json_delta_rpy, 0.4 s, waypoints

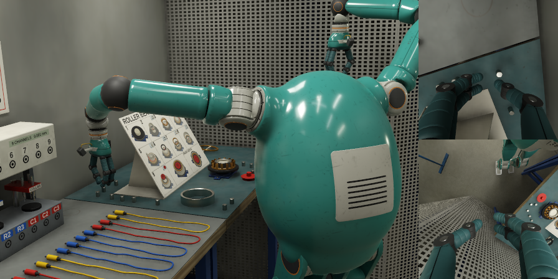R 325 -297 365, 1 -1 -100, 6 100 -1, 19, tips 0 -19 145, 12 17 146, -12 17 146. L 414 565 59, -1 0 -100, 90 44 0, 19, tips 0 19 145, 12 -17 147, -12 -18 147. Base. Camera -1209 794 577, 91 -34 -24, -36 -93 -3

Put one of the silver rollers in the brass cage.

{"right": {"position": {"x": -0.3, "y": -0.2, "z": 0.0}, "thumb": {"thumb_x": 0.0, "thumb_y": 0.3, "thumb_z": -0.5}, "index": {"index_x": 0.0, "index_y": 0.5, "index_z": 0.8}, "middle": {"middle_x": 0.0, "middle_y": 0.5, "middle_z": 0.8}}, "left": {"position": {"x": 18.6, "y": 2.8, "z": -11.0}, "rotation": {"roll": 0.2, "pitch": -0.2, "yaw": 0.8}, "thumb": {"thumb_x": 0.0, "thumb_y": -0.6, "thumb_z": 0.1}, "index": {"index_x": 0.0, "index_y": -0.2, "index_z": 0.1}, "middle": {"middle_x": 0.0, "middle_y": 0.2, "middle_z": 0.3}}}
